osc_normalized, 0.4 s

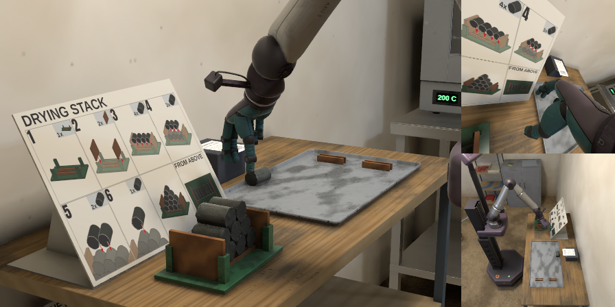R 567 34 130, -1 1 -100, 81 -59 -1, 74, tips 15 2 124, 24 91 126, 6 91 125, -10 40 66, -22 39 59. Base. Camera -153 1231 502, 51 -82 -25, -85 -53 -1

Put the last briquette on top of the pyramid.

[0.180, -0.431, -0.073, 0.000, -0.002, -0.440, -0.54, 0.000, 0.000, 0.000, 0.000, 0.000, 0.000, 0.000, 0.000, 0.000, 0.000, 0.000, 0.000, 0.000, 0.000, 0.000, 0.000, 0.000, 0.000]
